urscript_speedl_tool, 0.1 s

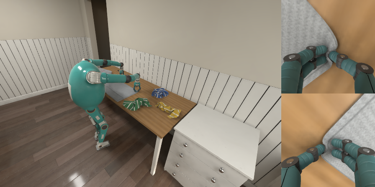R -12 850 1448, 0 100 0, -100 0 -2, 12, tips 0 -15 145, 12 14 145, -12 14 145. L -283 850 1887, 1 100 0, 52 0 85, 4, tips 0 11 143, 12 -10 144, -12 -10 144. Base. Camera 1666, 2 52 85, 100 -5 0

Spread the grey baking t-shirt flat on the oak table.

speedl(in_tool([0.000, 0.000, 0.000, 0.00, 0.00, 0.00]), a=5) # right
rq_move(219) # right
set_thumb([0.000, -0.013, 0.004]) # right
set_index([0.000, 0.012, 0.001]) # right
set_middle([0.000, 0.013, 0.001]) # right
speedl(in_tool([0.001, 0.000, -0.006, 0.00, 0.00, 0.00]), a=5) # left
rq_move(226) # left
set_thumb([0.000, 0.017, 0.001]) # left
set_index([0.000, -0.019, 0.001]) # left
set_middle([0.000, -0.019, 0.001]) # left
set_base([0.000, 0.000, 0.00])
